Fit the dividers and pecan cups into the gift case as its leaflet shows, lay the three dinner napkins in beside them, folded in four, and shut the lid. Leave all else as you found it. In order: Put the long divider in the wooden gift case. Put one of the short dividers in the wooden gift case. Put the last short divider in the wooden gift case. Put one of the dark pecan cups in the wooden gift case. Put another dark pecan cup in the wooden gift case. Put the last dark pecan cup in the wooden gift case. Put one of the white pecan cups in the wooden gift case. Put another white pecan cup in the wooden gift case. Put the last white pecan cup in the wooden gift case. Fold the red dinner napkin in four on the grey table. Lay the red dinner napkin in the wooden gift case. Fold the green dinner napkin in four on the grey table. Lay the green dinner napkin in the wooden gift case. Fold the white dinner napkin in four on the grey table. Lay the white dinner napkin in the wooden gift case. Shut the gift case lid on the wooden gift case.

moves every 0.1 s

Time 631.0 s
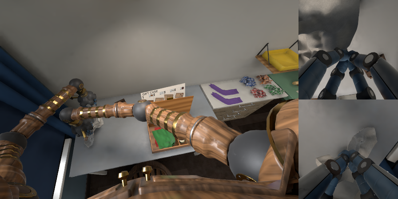C556 R387712322500600500402500519000t500492683i510501684m500511680r488498677e490626319 L379713376500600500425500566001t500509681i511501680m499489681r491499683e353622276

R507497500500498500500 L501496497500497500500
R509496500500497500500 L502495496500495500500
R512495501500496500500 L502494495500494500500
R514494502500495500500 L501494494500493501500
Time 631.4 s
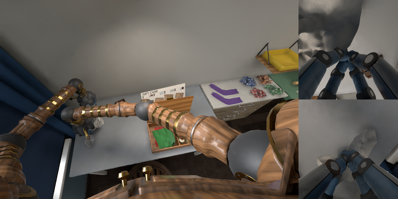C556 R389711322500600500401500515000t500492683i510501684m500511680r488498677e494628321 L379712375500600500421500562001t500509681i511501680m499489681r491499683e353623275

R516493502500494500500 L501493493500491501500
R519492502500493500500 L501491492500489500500
R520492502500492500500 L502490491500488500500
R521491503500491499500 L502490490500488500500
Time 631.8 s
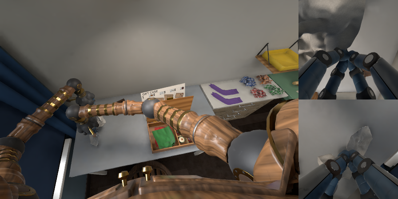C556 R397708324499600501400499504000t500492683i510501684m500511680r488498677e502630325 L379708372500600500412500547001t500509681i511501680m499489681r491499683e352624271

R522491503500491499500e515499511 L502490491500488500500
R522491503499492499500e516499511 L501490491500487500500
R522491503499492499500e516500509 L501490491500487500500
R522491502500492500500e516500509 L501491491499487500500
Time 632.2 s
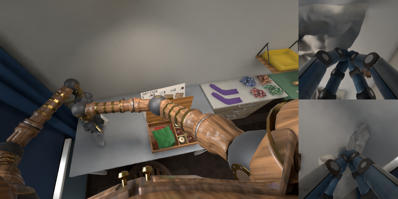C556 R406704326500600500400500490000t500492683i510501684m500511680r488498677e511631330 L379704368500600501404500529001t500509681i511501680m499489681r491499683e352627267

R522491502500492500500 L502491491499487500500
R521491503500491499500 L502490491500488500500
R521491503499491499500 L502490491500488500500
R521491504499492499500 L501490491500488500500
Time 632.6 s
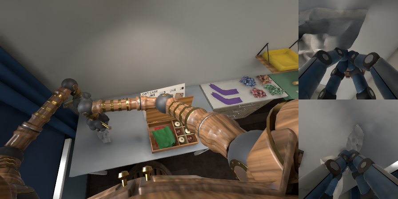C556 R415701327499600500403499477000t500492683i510501684m500511680r488498677e520632333 L379700365500600501400500510001t500509681i511501680m499489681r491499683e352629263

R522492504500492499500 L502491490500487500500
R521492505500492499500 L503491490499487500500
R521491506500492500500 L503491489499488500500
R521491506500491500500 L503491489500488500500
